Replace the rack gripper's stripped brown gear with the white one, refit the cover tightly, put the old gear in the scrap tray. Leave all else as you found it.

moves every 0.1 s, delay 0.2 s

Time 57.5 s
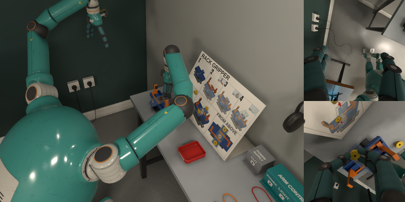C543 R520713497500600500470500405015t500483646i512516646m488515647e526668423 L429668548500600501569500428126t500575645i512426647m488426647e367645527

R501500499500518500500t500496499i500505500m500505500
R500500500500533500500t500496499i500503500m500505500e499495500
R500500500499547500500i500502500m500503500
R500500499499553500500t500499500
R501500499500554500500
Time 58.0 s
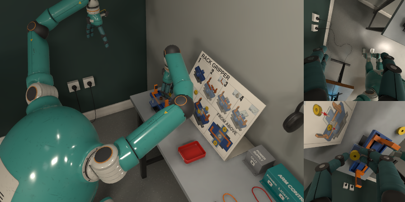C543 R520713496500600500436500423026t500478645i512521646m488521647e526667423 L429668548500600501569500428126t500575645i512426647m488426647e367645527

R501500499500554500500e500494498
R500500500499554500500
R499499500499554500500
R500501499499554500500e499496500
R500500499500554500500
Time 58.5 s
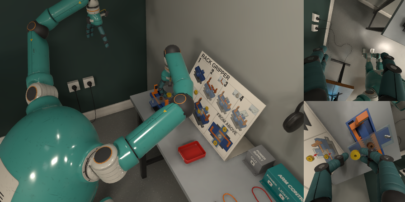C543 R520713496500600500401500514027t500477645i512521646m488522647e526665422 L429668548500600501569500428126t500575645i512426647m488426647e367645527

R499500499500555500500e499493498
R499500499500554500500
R499500500500553500500
R499500500499554500500e497493500
R499500500499555500500
